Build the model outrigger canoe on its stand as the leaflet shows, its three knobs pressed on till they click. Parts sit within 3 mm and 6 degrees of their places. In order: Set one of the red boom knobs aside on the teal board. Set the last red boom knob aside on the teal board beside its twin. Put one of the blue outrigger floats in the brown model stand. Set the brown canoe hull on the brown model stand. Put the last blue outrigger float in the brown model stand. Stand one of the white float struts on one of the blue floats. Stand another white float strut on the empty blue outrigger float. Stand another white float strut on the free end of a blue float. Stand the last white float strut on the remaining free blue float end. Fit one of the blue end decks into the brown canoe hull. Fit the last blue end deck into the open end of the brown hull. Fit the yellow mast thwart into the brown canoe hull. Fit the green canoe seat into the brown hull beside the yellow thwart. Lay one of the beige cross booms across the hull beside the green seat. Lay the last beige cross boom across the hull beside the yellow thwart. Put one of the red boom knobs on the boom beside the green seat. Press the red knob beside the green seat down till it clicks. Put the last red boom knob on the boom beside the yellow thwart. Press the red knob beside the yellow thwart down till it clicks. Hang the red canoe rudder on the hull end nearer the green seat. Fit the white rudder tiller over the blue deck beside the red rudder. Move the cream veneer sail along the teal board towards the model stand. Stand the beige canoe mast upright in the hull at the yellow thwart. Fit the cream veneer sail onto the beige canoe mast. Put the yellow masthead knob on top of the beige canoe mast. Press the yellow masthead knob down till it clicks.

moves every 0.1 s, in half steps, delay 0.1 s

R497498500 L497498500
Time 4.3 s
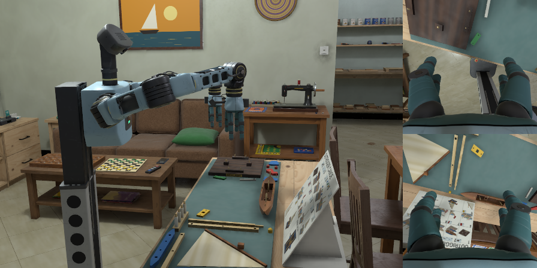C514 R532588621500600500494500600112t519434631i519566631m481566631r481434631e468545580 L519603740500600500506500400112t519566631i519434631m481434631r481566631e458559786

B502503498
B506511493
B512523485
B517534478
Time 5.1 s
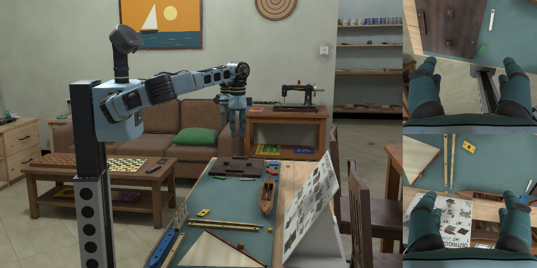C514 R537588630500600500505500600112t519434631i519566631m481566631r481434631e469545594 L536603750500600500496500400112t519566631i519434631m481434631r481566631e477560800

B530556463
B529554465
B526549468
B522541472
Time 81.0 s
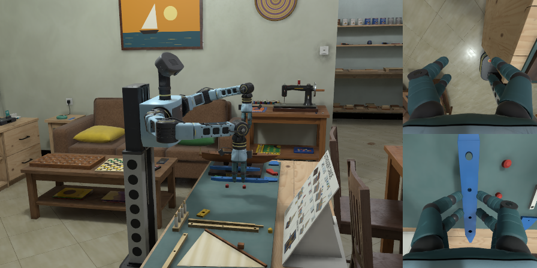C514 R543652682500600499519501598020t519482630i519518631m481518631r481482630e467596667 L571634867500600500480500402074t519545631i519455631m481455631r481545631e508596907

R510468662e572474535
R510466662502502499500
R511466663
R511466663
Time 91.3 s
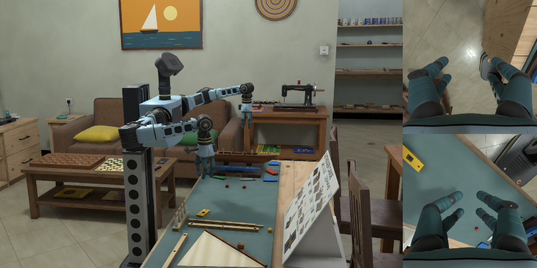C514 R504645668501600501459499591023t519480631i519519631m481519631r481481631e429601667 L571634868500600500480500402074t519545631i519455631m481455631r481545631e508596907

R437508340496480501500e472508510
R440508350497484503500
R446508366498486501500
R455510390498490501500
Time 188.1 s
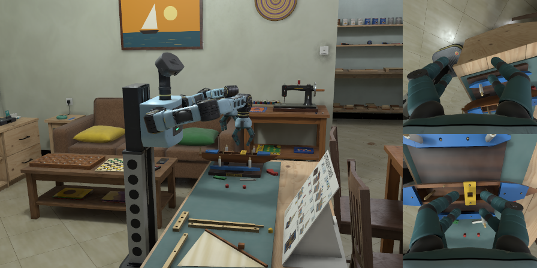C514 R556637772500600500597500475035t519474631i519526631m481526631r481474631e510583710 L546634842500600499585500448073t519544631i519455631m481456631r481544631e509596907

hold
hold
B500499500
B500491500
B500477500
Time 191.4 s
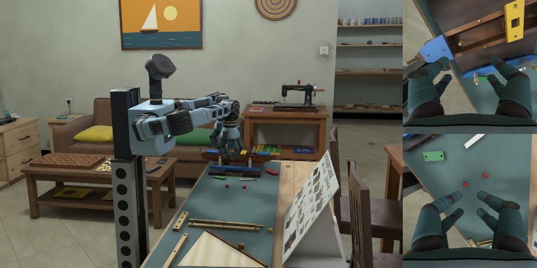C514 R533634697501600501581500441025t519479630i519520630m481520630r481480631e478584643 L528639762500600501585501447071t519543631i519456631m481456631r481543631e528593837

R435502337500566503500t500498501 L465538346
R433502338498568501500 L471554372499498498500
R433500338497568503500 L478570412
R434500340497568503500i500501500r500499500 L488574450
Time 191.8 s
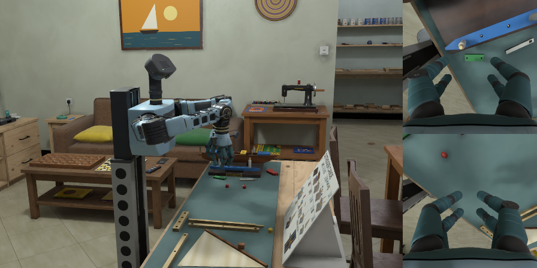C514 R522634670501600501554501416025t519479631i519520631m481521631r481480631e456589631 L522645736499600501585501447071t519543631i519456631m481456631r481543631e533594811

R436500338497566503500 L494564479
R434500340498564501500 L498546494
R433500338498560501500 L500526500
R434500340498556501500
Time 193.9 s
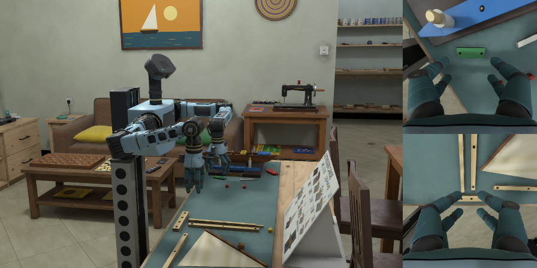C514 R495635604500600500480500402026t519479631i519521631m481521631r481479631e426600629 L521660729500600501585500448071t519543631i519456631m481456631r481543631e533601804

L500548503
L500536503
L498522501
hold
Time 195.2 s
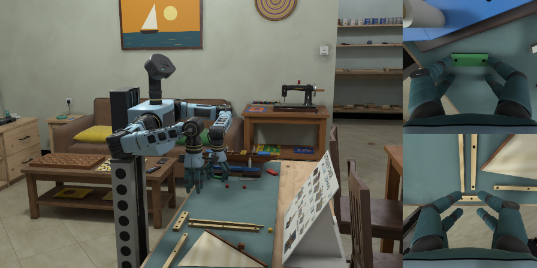C514 R495635604500600500480500402026t519479631i519521631m481521631r481479631e426600629 L521669729500600500585500448060t519538631i519462631m481464631r481537631e533605804

Lr500497500
Lt500495500i500508500m500503500r500497500
Lm500503500r500497500
hold
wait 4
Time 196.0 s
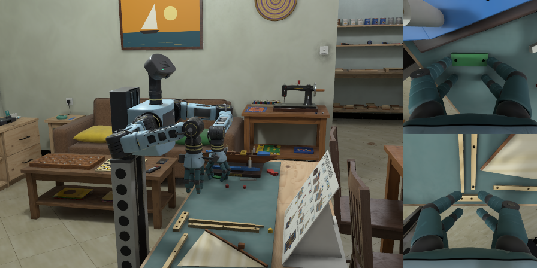C514 R495635604500600500480500402026t519479631i519521631m481521631r481479631e426600629 L521669729500600500585500448058t519537631i519462631m481469631r481531631e533605804

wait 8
L498482504
L498460504
L500432503500502500500
L500412503500506500500
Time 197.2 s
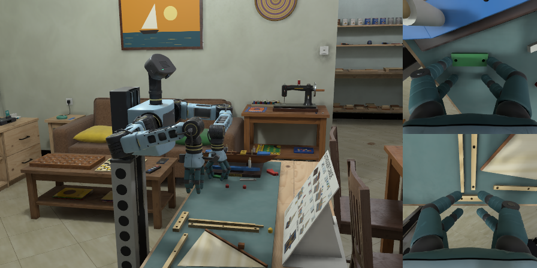C514 R495635604500600500480500402026t519479631i519521631m481521631r481479631e426600629 L521666729500600499585500448058t519537631i519462631m481469631r481531631e533604805

L500386510500524500500
L505366525500546500500
L512370550500568500500
L520386576500580500500
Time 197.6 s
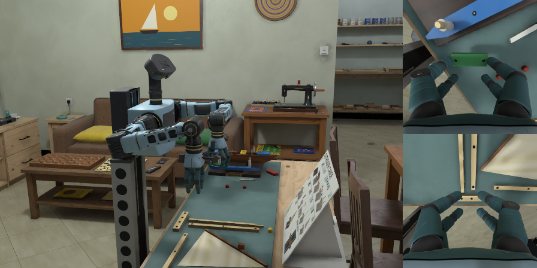C514 R495635604500600500480500402026t519479631i519521631m481521631r481479631e426600629 L521650730500600499579499439058t519537631i519462631m481469631r481531631e533597806

L529422600501586502500
L534452614503588500500
L538482623503588500500
L539500628502588499500
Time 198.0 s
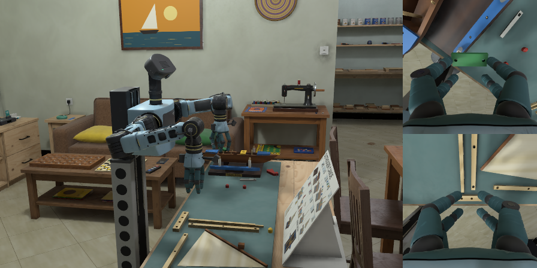C514 R495635604500600500480500402026t519479631i519521631m481521631r481479631e426600629 L526634744500600499544499410058t519537631i519462631m481469631r481531631e532592820

L539510631500582500500
L536516628500574500500
L531522611503560500500
L525530588503544500500
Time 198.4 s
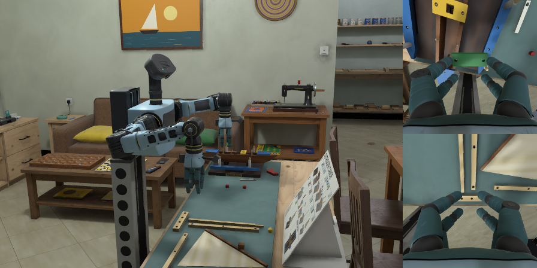C514 R495635604500600501480500402026t519479631i519521631m481521631r481479631e426600629 L533635764500600498498498400058t519537631i519462631m481469631r481531631e527596840

L514534556503526500500
L507530528
L502520512
hold
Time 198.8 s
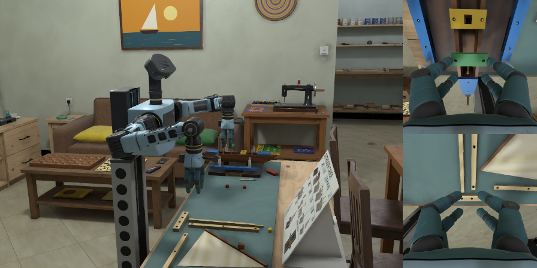C514 R495635604500600500479500402026t519479631i519521631m481521631r481479631e426600629 L536640775500600499479499402058t519537631i519462631m481469631r481531631e522599849

hold
hold
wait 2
L500514503500502503500
L501524504
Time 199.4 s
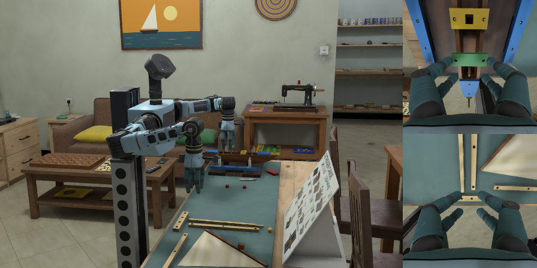C514 R495635604500600500480500402026t519479631i519521631m481521631r481479631e426600629 L537641775500600500479500402058t519537631i519462631m481469631r481531631e522599850

L501524504501500504500
hold
hold
hold
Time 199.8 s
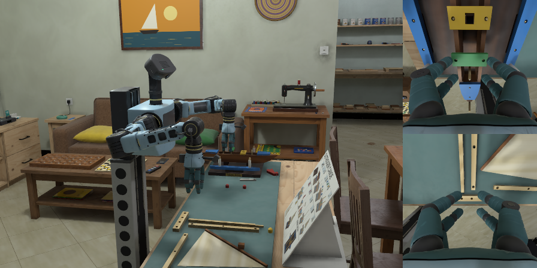C514 R495635604500600500480500402026t519479631i519521631m481521631r481479631e426600629 L537644776498600500478500402058t519537631i519462631m481469631r481531631e522601850

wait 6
L498498504
hold
hold
hold
L498500501
L498502501
L498504501499502498500
L497506503
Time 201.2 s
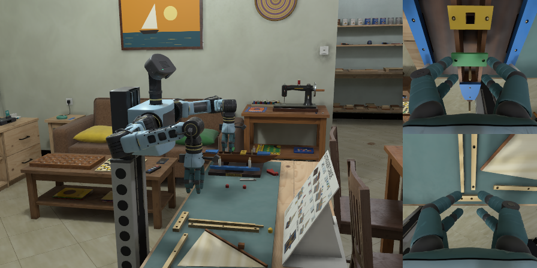C514 R495635604500600500480500402026t519479631i519521631m481521631r481479631e426600629 L537644776498600500478500402058t519537631i519462631m481469631r481531631e522601850

L498508504
L498510504
L498510501
L498512501
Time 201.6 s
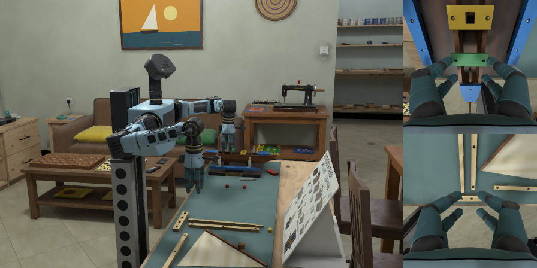C514 R495635604500600500480500402026t519479631i519521631m481521631r481479631e426600629 L537646776498600500478500403058t519537631i519462631m481469631r481531631e522601850

L498512501
hold
hold
hold
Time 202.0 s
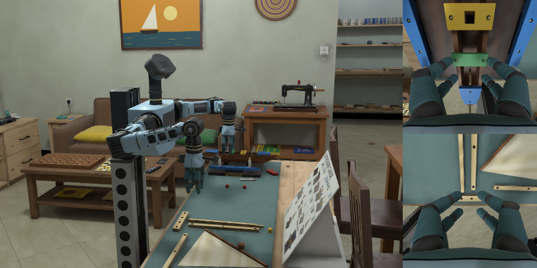C514 R495635604500600500480500402026t519479631i519521631m481521631r481479631e426600629 L537648776498600500478500403058t519537631i519462631m481469631r481531631e522602850

hold
Lt500497500i500503500
Lt500501500i500501500
Lt500502500i500498500m500498500r500502500
Lt500504500i500496500m500495500r500505500
Lt500507500i500492500m500488500r500512500
Lt500505500i500494500
Lt500502500i500498500
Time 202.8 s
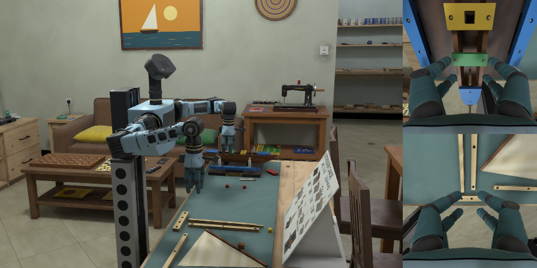C514 R495635604500600500480500402026t519479631i519521631m481521631r481479631e426600629 L537648776498600500478500403066t519541632i519459632m481465631r481535631e522602850

hold
hold
hold
R512524496 L499466506
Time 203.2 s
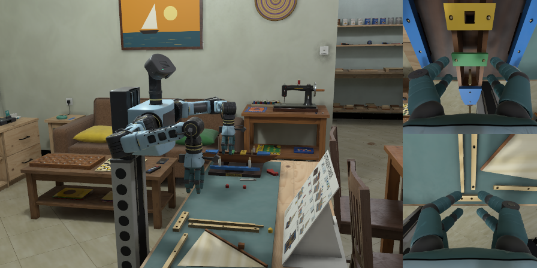C514 R495635604500600500480500402026t519479631i519521631m481521631r481479631e426600629 L537648776498600500478500403071t519543632i519456632m481458631r481542631e522602850

R527550489 L503436516
R542576482 L514424556500508500500
R546588478 L525436601500516500500e448476563
R543586480 L537458640500524500500e421484587
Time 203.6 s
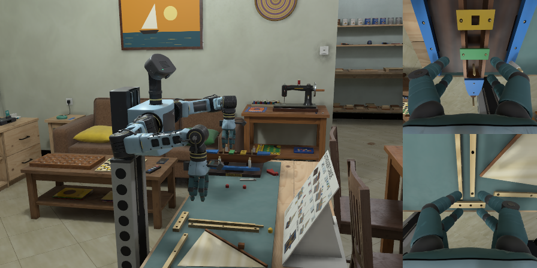C514 R500643602499600501479501402026t519479631i519521631m481521631r481479631e428600629 L538639780498600500476500403071t519543632i519456632m481458631r481543631e521599852

R533572486 L541478662499530498500
R522554492497502497500 L545490672500534497500
R510538497 L543496674500534497500
L541498665502532499500
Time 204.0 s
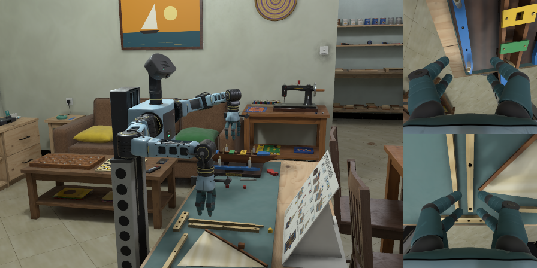C514 R505655599500600501479501402026t519479631i519521631m481521631r481479631e434599628 L546635805499600499460499408071t519543632i519456632m481458631r481543631e507598866

L537500650502528499500
R498502501 L531500627503522497500
L526500602503516497500
L519500575502510499500
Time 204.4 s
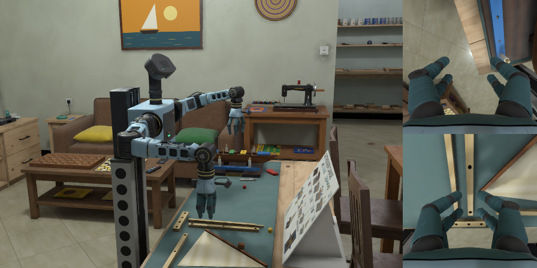C514 R506657599500600500479500402026t519479631i519521631m481521631r481479631e435600628 L553634829500600499446499416071t519543632i519456632m481458631r481543631e494598874

L513500551502506499500
L506500529
hold
hold
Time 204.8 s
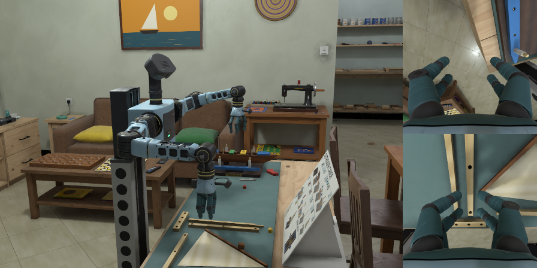C514 R506657599500600500479500402026t519479631i519521631m481521631r481479631e435600628 L555634837500600499443500418071t519543632i519456632m481458631r481543631e491598875

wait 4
R500498503
hold
hold
hold
R497520503i500499500m500499500r500501500
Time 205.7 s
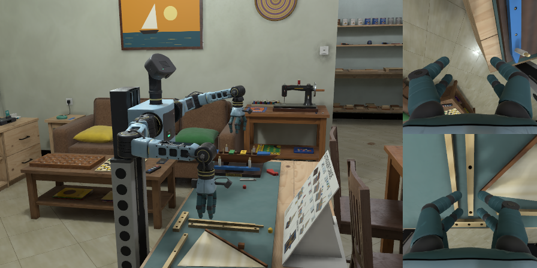C514 R506657599500600500479500402026t519479631i519521631m481521631r481479631e435600628 L555634837500600500443500418071t519543632i519456632m481458631r481543631e491598875

R496542501t500503499i500494498m500494498r500506498
R497556500t500502500i500498500m500498500r500502500
R499554498t500503500i500495499m500495499r500505499
R498542501t500499501i500501501m500501501r500499501
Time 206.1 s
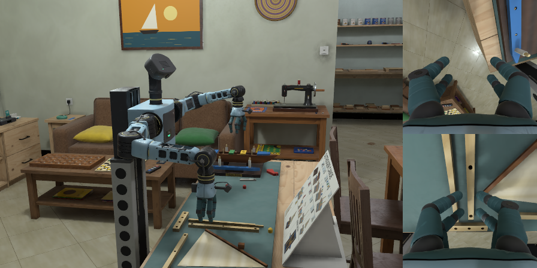C514 R506662599500600500479500402021t519481630i519518630m481518630r481482630e435600628 L555634837500600500443500418071t519543632i519456632m481458631r481543631e491598875

R498528501t500500501
hold
Rt500501500i500501500m500501500r500499500
R498500501
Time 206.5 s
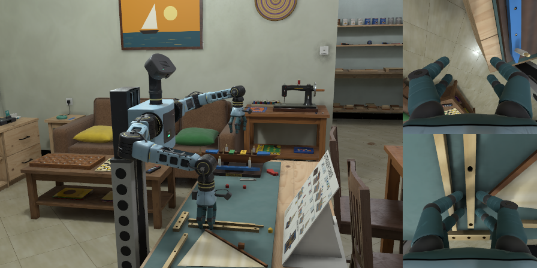C514 R506668599500600500479500402021t519481632i519518631m481518631r481482631e435601628 L555634837500600500443500418071t519543632i519456632m481458631r481543631e491598875

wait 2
Rt500506500i500495500m500495500r500505500
hold
Rt500506500r500505500
Rt500505500i500495500m500495500r500505500
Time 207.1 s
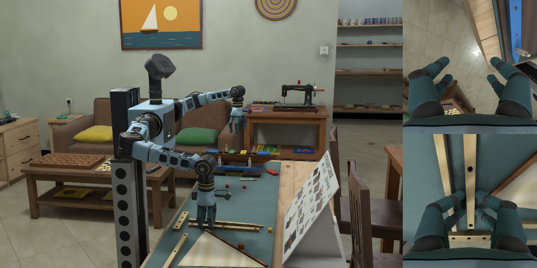C514 R506668599500600500479500402014t519485631i519516631m481516631r481484631e435601628 L555634837500600500443500418071t519543632i519456632m481458631r481543631e491598875

Rt500501499i500499500m500499500r500505500
Rt500506497i500491497m500492497r500508497
Rt500511494i500483492m500483492r500515492
Rt500516493i500476488m500476488r500521489
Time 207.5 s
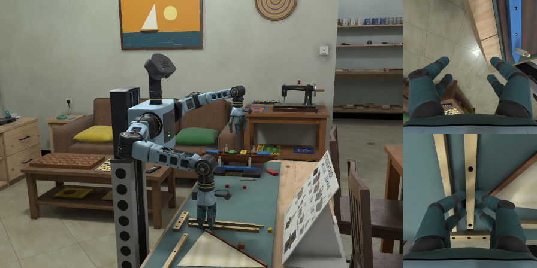C514 R506668599500600500479500402012t519487631i519515632m481515632r481487632e435601628 L555634837500600500443500418071t519543632i519456632m481458631r481543631e491598875

R498488501
R498468501t500514494m500478489
R499448511500496500500
R503434529500494500500
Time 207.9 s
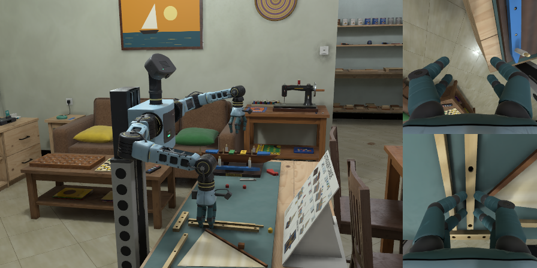C514 R506667599500600500479500402009t519489630i519514631m481513631r481488630e435601628 L555634837500600500443500418071t519543632i519456632m481458631r481543631e491598875

R506436565500486500500
R510450608500478500500
R515462645500470500500
R517470664501464502500
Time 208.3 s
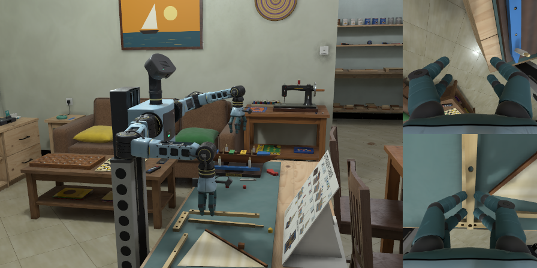C514 R507657608501600500485500401009t519489630i519514631m481513631r481488630e433600628 L555634837500600500443500418071t519543632i519456632m481458631r481543631e491598875

R516472672501460502500
R517474674501454502500
R516474675501450502500
R516474675503448500500e565484501 Le502502499
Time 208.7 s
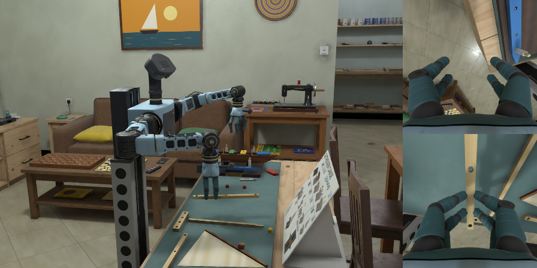C514 R511652635500600499507499400009t519489630i519514631m481513631r481488630e434599628 L555634837500600500443500418071t519543632i519456632m481458631r481543631e491598875

R516474675503446500500e582480506
R517474674503444500500e598470513
R517474674503442500500
R515474674503442500500
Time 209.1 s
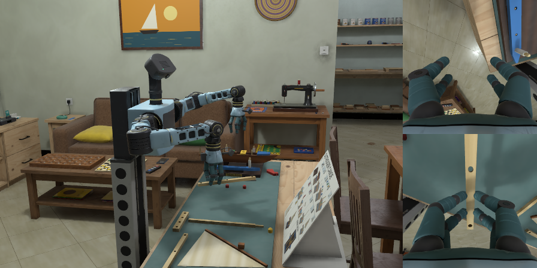C514 R514648663500600499536499407009t519489630i519514631m481513631r481488630e446597629 L555635837500600500443500418071t519543632i519456632m481458631r481543631e491599875

R515474674503442500500
R516474675503442500500
R516474675503442500500e637466580
R516474675503444500500e632464596
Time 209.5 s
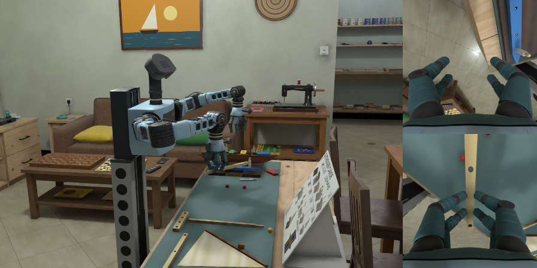C514 R518644691500600499564499423009t519489630i519514631m481513631r481488630e467592635 L555635837500600500443500418071t519543632i519456632m481458631r481543631e491599875

R516474675503446500500
R516474675503448500500
R516474675503450500500
R514474676503452500500
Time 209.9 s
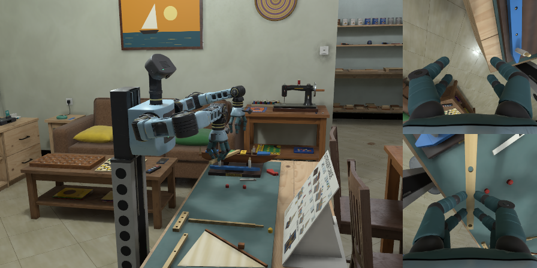C514 R522639719500600499584499446009t519489630i519514631m481513631r481488630e488586651 L555635837500600500443500418071t519543632i519456632m481458631r481543631e491599875

R513474672503456500500e571482648
R514476664503462500500e553484645
R511484643504470499500
R508498617504478499500
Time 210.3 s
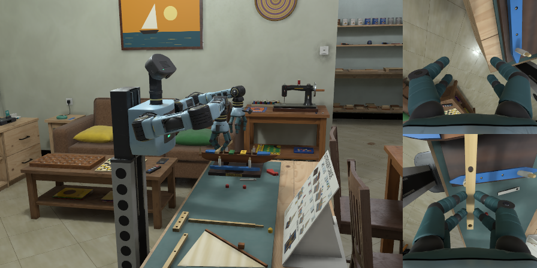C514 R525635747499600498595500469009t519489630i519514631m481513631r481488630e502583675 L555635838500600500443500418071t519543632i519456632m481458631r481543631e491599875

R504512581503484497500
R502522547
R501522520
hold
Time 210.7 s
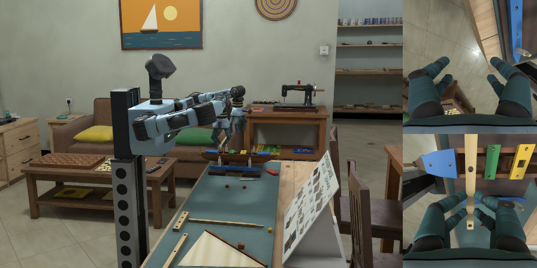C514 R527636763500600499598500479009t519489630i519514631m481513631r481488630e505584689 L555635838500600500443500418071t519543632i519456632m481458631r481543631e491599875

hold
hold
R497500500
hold
Rt500513495i500477488
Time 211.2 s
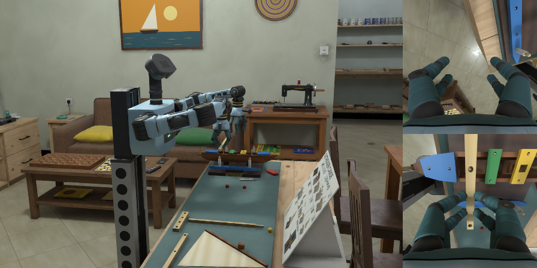C514 R527638763500600500598500480009t519489630i519514631m481513631r481488630e506585690 L555635837500600500443500418071t519543632i519456632m481458631r481543631e491599875

hold
hold
R496500495
hold
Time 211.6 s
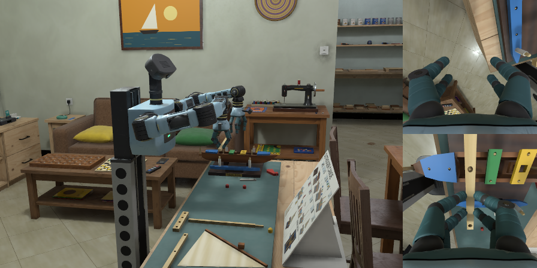C514 R527638763500600500598500480009t519488631i519514631m481513631r481488630e506585690 L555635837500600500443500418071t519543632i519456632m481458631r481543631e491599875

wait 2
R497498500
hold
R497500500
R497510497501500502500
R496520498
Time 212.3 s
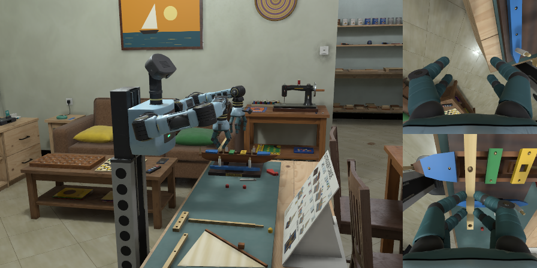C514 R527638763500600500598500480009t519488631i519514631m481513631r481488630e506585690 L555635837500600500443500418071t519543632i519456632m481458631r481543631e491599875

R496520498503500500500
hold
R497504497
hold
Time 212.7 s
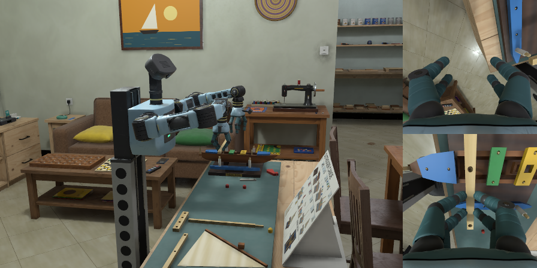C514 R527641763500600501598501480009t519488631i519514631m481513631r481488630e506586689 L555635837500600500443500418071t519543632i519456632m481458631r481543631e491599875

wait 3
R499500498
R499502498
R499506498
R499510498
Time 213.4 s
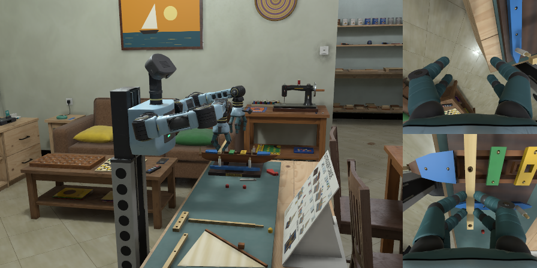C514 R527641763500600501598501480009t519488631i519514631m481513631r481488630e506587689 L555635837500600500443500418071t519543632i519456632m481458631r481543631e491599875

R497512497
R497514497
R496514498
R497514500
